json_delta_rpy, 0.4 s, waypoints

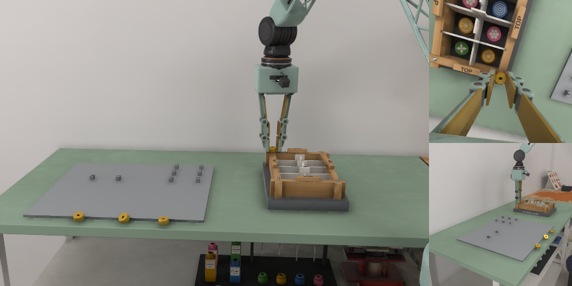R 687 -240 104, 0 1 -100, 70 71 0, 25. Base. Camera -93 950 530, 62 -73 -29, -76 -65 0

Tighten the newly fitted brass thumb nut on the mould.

{"arm": {"position": {"x": 0.2, "y": 1.3, "z": 0.0}, "rotation": {"roll": -0.4, "pitch": -0.2, "yaw": -17.5}, "grip": 0.00}}
